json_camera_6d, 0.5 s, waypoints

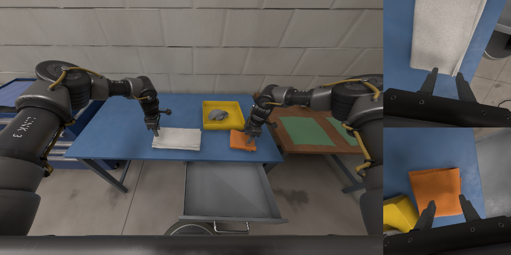R 328 58 745, 0 67 74, -11 74 -67, 52. L -199 23 741, 0 67 74, -1 74 -67, 40. Base. Head 0 48. Camera 1515, 0 -67 -74
{"right": {"position": [0.328, 0.058, 0.745], "rotation": [0.994, 0.083, -0.071, -0.109, 0.737, -0.667], "gripper": 0.052}, "left": {"position": [-0.199, 0.023, 0.741], "rotation": [1.000, 0.007, -0.009, -0.011, 0.739, -0.674], "gripper": 0.040}, "base": [0.000, 0.000, 0.000], "head": [-0.001, 0.837]}

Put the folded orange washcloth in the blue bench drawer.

{"right": {"position": [0.318, 0.094, 0.785], "rotation": [0.973, 0.172, -0.153, -0.230, 0.722, -0.652], "gripper": 0.052}, "left": {"position": [-0.199, 0.023, 0.742], "rotation": [1.000, 0.007, -0.009, -0.011, 0.738, -0.674], "gripper": 0.040}, "base": [0.000, 0.000, 0.000], "head": [-0.001, 0.837]}
